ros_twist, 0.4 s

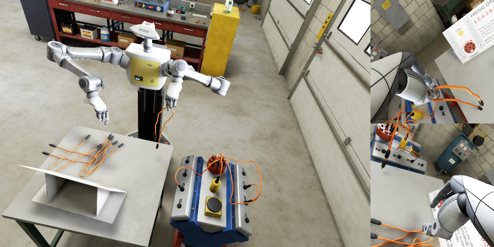R 625 -115 283, 9 2 -100, 61 79 7, 22, tips 14 24 134, 16 78 136, 7 47 80, -11 43 71. L 575 261 435, 0 1 -100, -100 3 0, 0, tips 18 -44 134, 18 -55 136, 7 -48 68, -11 -47 61. Base. Camera 1541 379 1200, -75 -1 -66, -14 98 14

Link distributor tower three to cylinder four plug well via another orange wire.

right_twist: {linear: {x: 0.001, y: 0.006, z: 0.000}, angular: {x: 0.00, y: 0.00, z: 0.00}}
right_gripper: {position: 0.023}
right_thumb: {thumb_x: 0.000, thumb_y: 0.000, thumb_z: 0.000}
right_index: {index_x: 0.000, index_y: 0.000, index_z: 0.000}
right_middle: {middle_x: 0.000, middle_y: 0.000, middle_z: 0.000}
right_ring: {ring_x: 0.000, ring_y: 0.000, ring_z: 0.000}
left_twist: {linear: {x: 0.002, y: 0.006, z: -0.002}, angular: {x: 0.00, y: 0.00, z: 0.00}}
left_gripper: {position: 0.000}
left_thumb: {thumb_x: 0.000, thumb_y: 0.000, thumb_z: 0.000}
left_index: {index_x: 0.000, index_y: 0.000, index_z: 0.000}
left_middle: {middle_x: 0.000, middle_y: 0.000, middle_z: 0.000}
left_ring: {ring_x: 0.000, ring_y: 0.000, ring_z: 0.000}
cmd_vel: {linear: {x: -0.013, y: -0.044}, angular: {z: -0.001}}
